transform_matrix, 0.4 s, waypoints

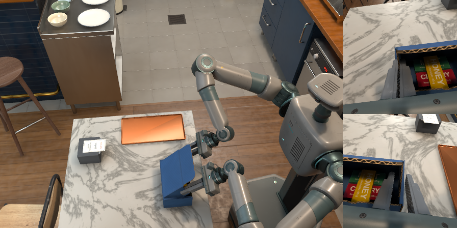R 638 -129 128, 80 -12 -58, -17 -98 -3, 24. L 668 61 127, 80 -11 -59, -12 -99 2, 2. Base. Camera 870 715 1439, -15 -64 -75, -97 23 -1
right matrix: 0.572 -0.171 0.802 0.638 -0.121 -0.985 -0.124 -0.129 0.811 -0.027 -0.584 0.128; gripper: 0.024
left matrix: 0.586 -0.117 0.802 0.668 -0.051 -0.993 -0.108 0.061 0.809 0.022 -0.587 0.127; gripper: 0.002
base: 0.000 0.000 0.000

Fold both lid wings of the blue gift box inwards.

right matrix: 0.655 -0.169 0.736 0.605 -0.253 -0.967 0.003 -0.145 0.712 -0.189 -0.677 0.154; gripper: 0.045
left matrix: 0.588 -0.121 0.800 0.667 -0.052 -0.992 -0.112 0.061 0.808 0.024 -0.589 0.127; gripper: 0.000
